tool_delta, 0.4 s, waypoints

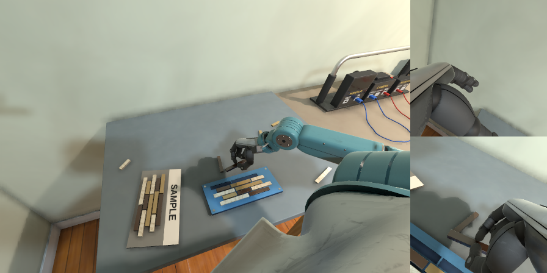R 110 527 394, -27 93 -27, -40 14 90, 1, tips 18 34 107, 19 57 108, 6 44 63. L -341 -24 169, 49 50 71, 85 -11 -51, 96, tips 15 12 123, 21 -106 124, 4 -106 125. Base. Head -41 44. Camera 1430, 0 70 71, 100 0 0

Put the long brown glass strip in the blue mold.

R484464518498502519499t501503499i501495497m500500500 L500500500500500500500 B500500500 E500500
